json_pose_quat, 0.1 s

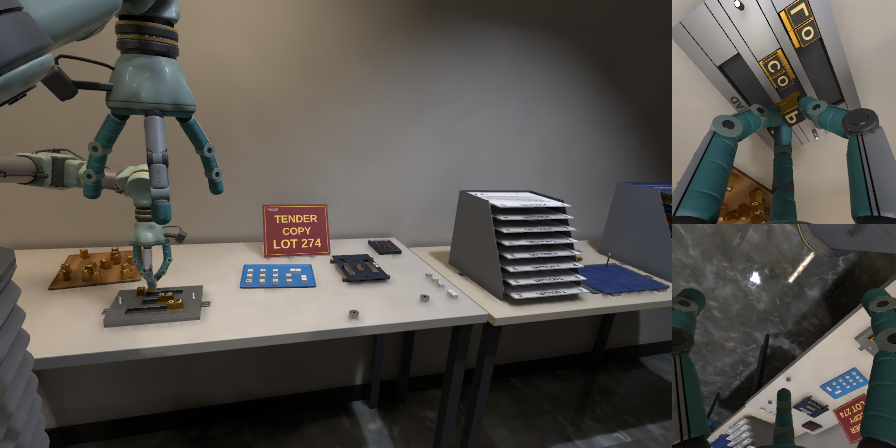R 421 -166 411, 0 0 -100, 0 100 0, 142, tips 0 -82 147, 71 41 147, -71 41 147. L 398 343 81, -2 -9 -100, -16 -98 10, 10, tips 0 24 148, 6 -5 145, -6 -5 145. Base. Camera 415 -653 519, 42 86 -29, 90 -43 6
{"right": {"position": [0.421, -0.166, 0.411], "rotation": [0.001, 0.000, -1.000, 0.000], "gripper": 0.142, "thumb": [0.000, -0.082, 0.147], "index": [0.071, 0.041, 0.147], "middle": [-0.071, 0.041, 0.147]}, "left": {"position": [0.398, 0.343, 0.081], "rotation": [0.048, 0.996, -0.081, -0.005], "gripper": 0.010, "thumb": [0.000, 0.024, 0.148], "index": [0.006, -0.005, 0.145], "middle": [-0.006, -0.005, 0.145]}, "base": [0.000, 0.000, 0.000]}

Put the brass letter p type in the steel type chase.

{"right": {"position": [0.420, -0.166, 0.411]}, "left": {"position": [0.400, 0.338, 0.079], "rotation": [0.049, 0.995, -0.087, -0.004], "gripper": 0.000, "thumb": [0.000, -0.003, 0.135], "index": [-0.004, 0.013, 0.133], "middle": [0.004, 0.012, 0.133]}}
